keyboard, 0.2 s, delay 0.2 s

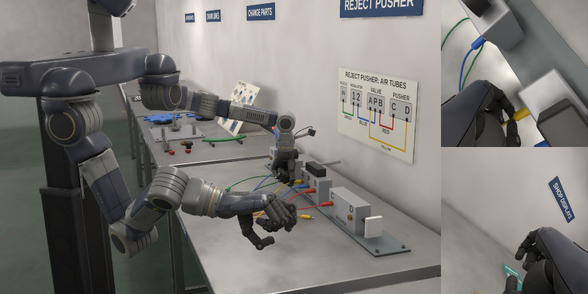R 101 403 838, 57 79 -22, 81 -58 2, 14, tips 17 26 106, 17 67 107, 6 44 75, -10 40 66, -22 39 59. L 233 588 1647, 14 82 -56, 23 -58 -78, 0, tips 14 -40 104, 19 -52 108, 7 -44 65, -10 -42 57, -21 -41 52. Base. Camera 631, -1 25 97, 100 4 0

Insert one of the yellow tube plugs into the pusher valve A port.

L> z12 thumb -1 -1 -1 index -1 -1 0 middle 0 1 0 ring 0 0 1
